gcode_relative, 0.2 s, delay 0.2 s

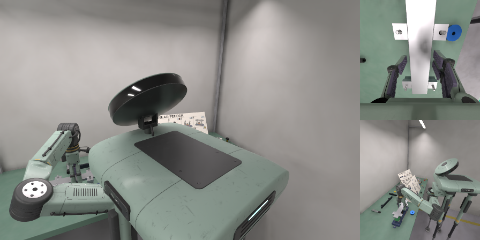R 584 149 984, 0 0 -100, -97 25 0, 62. Base. Camera -350 326 1580, 69 -64 -33, -67 -74 3

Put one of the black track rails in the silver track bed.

G91 G1 X1.4 Y-0.3 Z7.0 A0.0 B0.0 C0.0 S37.8
